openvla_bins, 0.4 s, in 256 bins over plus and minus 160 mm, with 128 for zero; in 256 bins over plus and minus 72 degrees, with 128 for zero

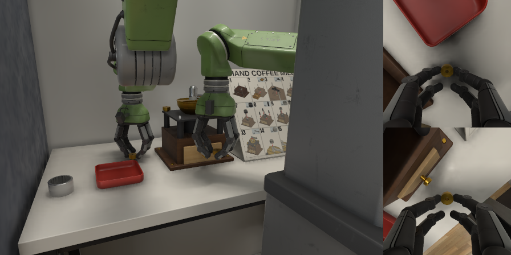R 58 60 635, 0 97 25, 91 10 -39, 20, tips 18 -18 147, 18 18 147, -18 13 146, -18 -13 145. L -172 73 774, 0 97 24, -97 -6 22, 20, tips 19 17 147, 18 -19 148, -18 -15 146, -18 15 146. Base. Camera 287, 0 -97 -25

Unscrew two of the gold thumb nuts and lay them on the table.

129 162 126 128 113 124 9 129 127 128 127 129 129 128 129 129 128 127 129 127 132 129 128 128 128 11 128 128 128 128 128 128 128 128 128 128 128 128 128 128 128
